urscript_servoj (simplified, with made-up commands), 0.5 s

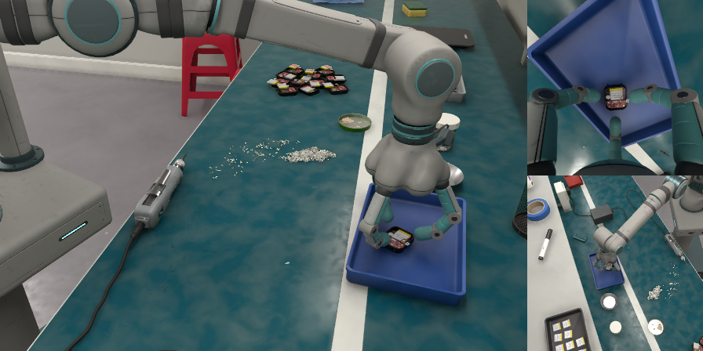R joints -42 36 44 26 0 73 87, 593 426 26, 1 0 -100, 71 -70 1, 54, tips 0 -38 167, 32 18 164, -31 18 163. Camera 767 -227 554, -47 70 -54, 83 55 0
servoj([-0.7368, 0.6251, 0.7745, 0.4554, -0.0061, 1.2729, 1.5205])
rq_move(180)
set_thumb([0.000, -0.038, 0.167])
set_index([0.032, 0.018, 0.164])
set_middle([-0.031, 0.018, 0.163])

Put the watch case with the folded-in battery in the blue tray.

servoj([-0.7371, 0.2312, 0.9724, 0.7353, -0.0019, 0.9674, 1.5111])
set_thumb([0.000, -0.037, 0.166])
set_index([0.033, 0.018, 0.166])
set_middle([-0.032, 0.019, 0.166])
